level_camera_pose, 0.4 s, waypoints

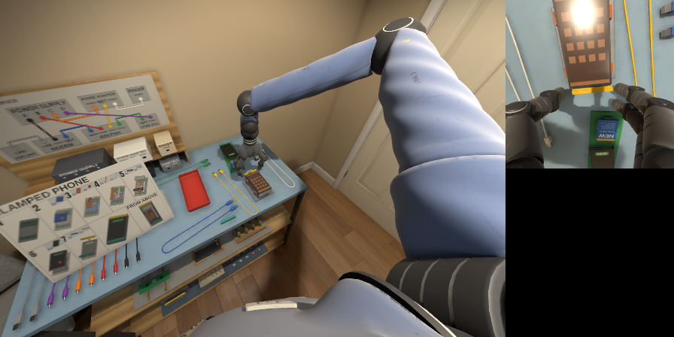R -13 629 613, 0 100 1, -94 1 -34, 80, tips 0 -51 176, 15 51 178, -15 50 178. Base. Head -15 45. Camera 695, 0 71 70, 100 0 0
R497657403500600501406501466080t500500500i500500500m500500500 B500500500 E500500

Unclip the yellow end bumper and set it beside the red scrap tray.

R496657404500600501406500466058t500512501i500488500m500488500
